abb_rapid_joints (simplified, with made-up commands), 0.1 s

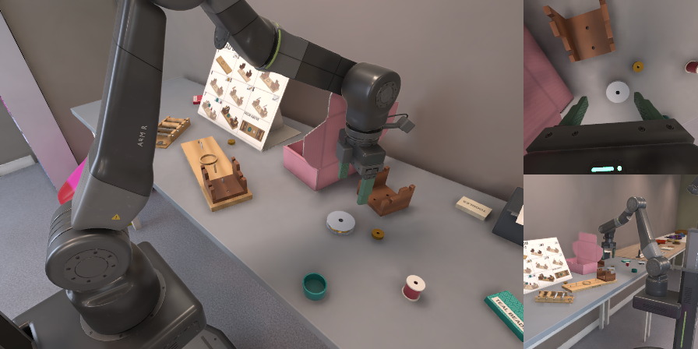R joints 17 36 78 0 65 15, 542 -214 104, 0 0 -100, -53 -85 -1, 85. Torso joints 387. Base. Camera 54 -440 514, 55 59 -59, 72 -70 -3
MoveAbsJ [17.0,36.3,78.2,0.3,65.2,14.6], v10, fine, tool0;
g_MoveTo 84.6;
Set_torso [387.1];
Set_base [0.0,0.0,0.0];

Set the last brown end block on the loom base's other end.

MoveAbsJ [16.9,36.8,77.2,0.3,65.9,14.4], v40, fine, tool0;
g_MoveTo 109.6;
Set_base [0.0,0.1,0.0];
